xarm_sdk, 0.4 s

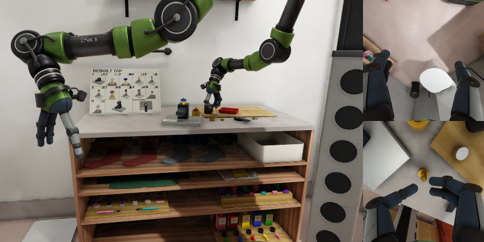R 522 -315 69, 0 -2 -100, -9 -100 2, 20, tips 0 -19 130, 12 18 131, -12 18 131. L 443 593 129, 0 0 -100, -100 0 0, 126, tips 0 75 145, 12 -74 147, -12 -74 147. Base. Camera -142 906 344, 56 -79 -24, -81 -58 1
right.set_servo_cartesian([521.8, -315.1, 68.8, 178.9, 0.1, -5.1])
right.set_gripper_position(134)
right.move_thumb(0.0, -18.9, 129.6)
right.move_index(11.5, 18.2, 130.6)
right.move_middle(-11.5, 17.9, 130.6)
left.set_servo_cartesian([442.6, 592.8, 129.0, 179.9, -0.1, -90.0])
left.set_gripper_position(850)
left.move_thumb(0.0, 75.2, 145.4)
left.move_index(11.5, -74.1, 146.5)
left.move_middle(-11.5, -74.1, 146.5)
base.move(0.0, 0.0, 0.0)

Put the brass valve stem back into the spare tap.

right.set_servo_cartesian([522.5, -314.4, 42.3, 178.9, 0.1, -5.1])
right.set_gripper_position(138)
right.move_thumb(0.0, -19.2, 129.8)
right.move_index(11.5, 18.5, 130.7)
right.move_middle(-11.5, 18.2, 130.7)
left.set_servo_cartesian([442.5, 592.8, 129.1, 179.9, -0.1, -90.0])
base.move(-0.2, 0.1, 0.0)
